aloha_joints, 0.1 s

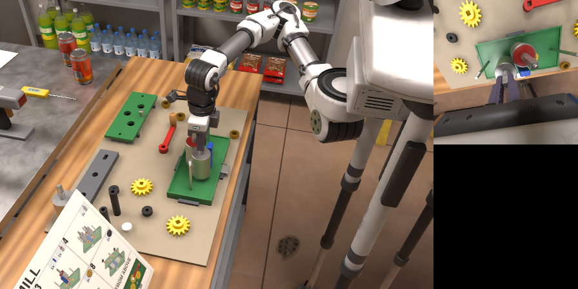R joints 65 103 -80 134 -73 88 68, 573 24 159, 0 0 -100, 3 -100 0, 11. Torso joints 675. Base. Camera 372 836 938, 14 -72 -68, -98 -22 3
[1.139, 1.804, -1.389, 2.342, -1.278, 1.536, 1.193, 0.10, 0.675, 0.000, 0.000, 0.000]

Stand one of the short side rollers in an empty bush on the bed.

[1.138, 1.801, -1.399, 2.345, -1.288, 1.531, 1.195, 0.00, 0.675, 0.000, 0.000, 0.000]
